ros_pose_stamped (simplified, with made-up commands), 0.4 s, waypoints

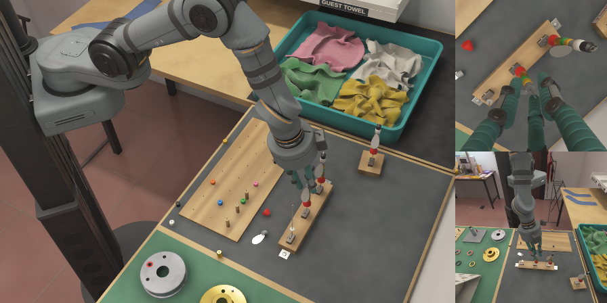R 515 -341 947, 25 2 -97, 73 66 20, 26. Base. Camera 185 -996 1908, 14 64 -75, 95 -31 -9
pose: {position: {x: 0.5149, y: -0.3409, z: 0.9467}, orientation: {x: 0.410, y: 0.903, z: 0.060, w: 0.112}}
gripper: {position: 0.0257}
base: {forward: 0.0000, left: 0.0000, turn_left: 0.000}

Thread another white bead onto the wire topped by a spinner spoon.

pose: {position: {x: 0.4592, y: -0.3217, z: 0.9620}, orientation: {x: 0.439, y: 0.894, z: 0.049, w: 0.082}}
